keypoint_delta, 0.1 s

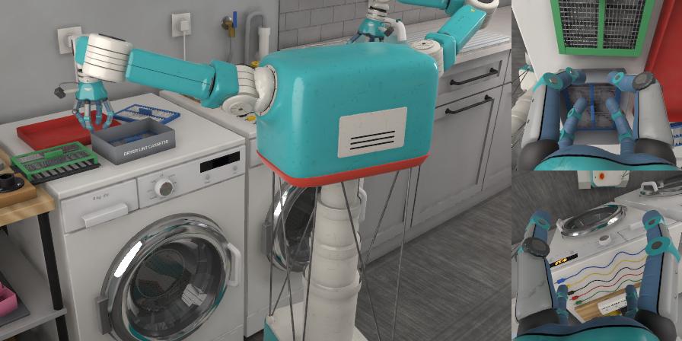R 351 462 1798, -19 98 -7, -91 -15 40, 126, tips 0 -72 124, 72 0 123, 0 72 123, -72 0 123. L -436 573 1483, -1 100 -1, -100 -1 8, 40, tips 0 27 123, 26 0 123, 0 -27 123, -27 0 123. Base. Camera 674, 1 43 90, 100 -1 0

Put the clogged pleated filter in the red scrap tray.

R500500500t500500501m500500500r500500501 L544505533493500500502501500t500500500i501500501m500500500r500500500 B500500500
